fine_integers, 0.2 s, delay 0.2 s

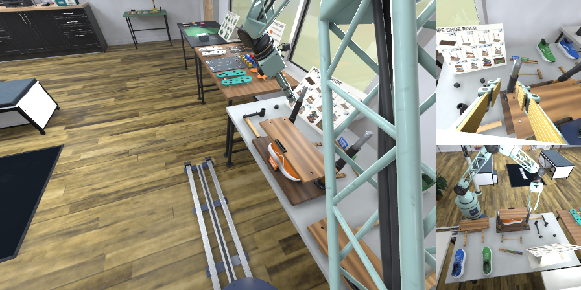R 817 410 316, 38 -53 -76, -82 -57 -1, 46. Base. Head 37 48. Camera 43 258 731, 53 41 -74, 61 -80 0
81688,40958,31643,23802,-12464,8849,4581,0,0,0,6509,8362

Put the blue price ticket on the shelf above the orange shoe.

85789,44842,28236,22999,-15759,6013,2582,-4,19,3,6493,8365
